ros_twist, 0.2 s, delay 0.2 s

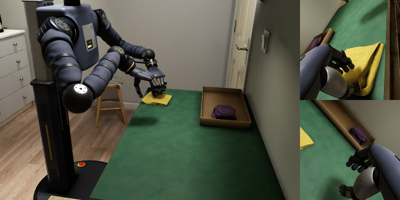R 409 -106 915, 14 4 -99, 95 29 14, 42, tips 14 19 124, 21 75 126, 4 75 125, -13 76 122, -28 78 109. L 405 140 829, 12 -22 -97, -48 84 -25, 30, tips 15 -24 125, 21 -69 125, 4 -69 125, -12 -70 122, -28 -73 109. Base. Camera 605 -1211 1360, -15 91 -39, 99 17 1

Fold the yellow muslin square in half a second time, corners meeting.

right_twist: {linear: {x: 0.000, y: 0.000, z: 0.000}, angular: {x: 0.00, y: 0.00, z: 0.00}}
right_gripper: {position: 0.042}
right_thumb: {thumb_x: 0.000, thumb_y: 0.000, thumb_z: 0.000}
right_index: {index_x: 0.000, index_y: 0.000, index_z: 0.000}
right_middle: {middle_x: 0.000, middle_y: 0.000, middle_z: 0.000}
right_ring: {ring_x: 0.000, ring_y: 0.000, ring_z: 0.000}
right_little: {little_x: 0.000, little_y: 0.000, little_z: 0.000}
left_twist: {linear: {x: 0.000, y: 0.000, z: 0.000}, angular: {x: 0.00, y: 0.00, z: 0.00}}
left_gripper: {position: 0.030}
left_thumb: {thumb_x: 0.000, thumb_y: 0.000, thumb_z: 0.000}
left_index: {index_x: 0.000, index_y: 0.000, index_z: 0.000}
left_middle: {middle_x: 0.000, middle_y: 0.000, middle_z: 0.000}
left_ring: {ring_x: 0.000, ring_y: 0.000, ring_z: 0.000}
left_little: {little_x: 0.000, little_y: 0.000, little_z: 0.000}
cmd_vel: {linear: {x: 0.000, y: 0.000}, angular: {z: 0.00}}
